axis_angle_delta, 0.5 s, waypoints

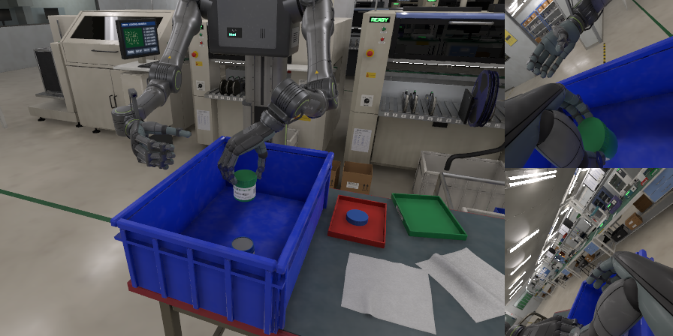R 830 82 1083, -13 99 -6, 99 13 -4, 81, tips 18 6 148, 25 105 149, 5 105 149, -15 105 145, -32 105 130. L 748 234 976, -1 -1 -100, -43 90 -1, 56, tips 18 -18 148, 25 -92 149, 4 -93 149, -15 -85 145, -32 -87 130. Camera 1494 543 1402, -83 -32 -45, -36 93 0

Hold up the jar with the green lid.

right position: -0.4 2.7 -0.2; rotation: 0.24 -0.96 -0.17 0.6; thumb: 0.0 -0.1 0.0; index: 0.0 0.0 0.0; middle: 0.0 0.1 0.0; ring: 0.0 0.0 0.0; little: 0.0 0.3 -0.1
left position: 5.3 -5.0 11.1; rotation: 0.28 -0.10 0.95 1.7; gripper: 4.2; thumb: 0.3 -4.1 -1.1; index: -0.1 2.4 -0.5; middle: 0.1 1.5 -0.4; ring: 0.0 0.0 0.0; little: 0.0 0.0 0.0
